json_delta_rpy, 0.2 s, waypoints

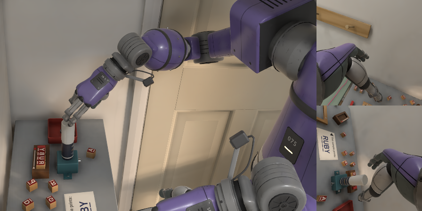R 377 -402 209, 22 -39 -89, 88 48 1, 80, tips 15 -1 124, 24 94 125, 7 94 125, -10 40 66. L 442 58 356, 26 -71 -65, -95 -31 -5, 96, tips 15 12 123, 21 -106 124, 4 -106 125, -13 -107 122. Base. Camera 696 442 884, -45 -69 -57, -88 46 14

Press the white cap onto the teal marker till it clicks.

{"right": {"position": {"x": -39.6, "y": 22.7, "z": 6.0}, "rotation": {"roll": 0.0, "pitch": 0.0, "yaw": -0.5}, "grip": 0.83, "thumb": {"thumb_x": 0.2, "thumb_y": -0.2, "thumb_z": 0.0}, "index": {"index_x": 0.0, "index_y": 0.6, "index_z": -0.1}, "middle": {"middle_x": 0.0, "middle_y": 0.2, "middle_z": 0.0}, "ring": {"ring_x": 0.0, "ring_y": 0.0, "ring_z": 0.2}}, "left": {"position": {"x": -0.4, "y": 0.1, "z": -0.1}}, "base": {"forward": -0.2, "left": -0.1, "turn_left": 0.0}}
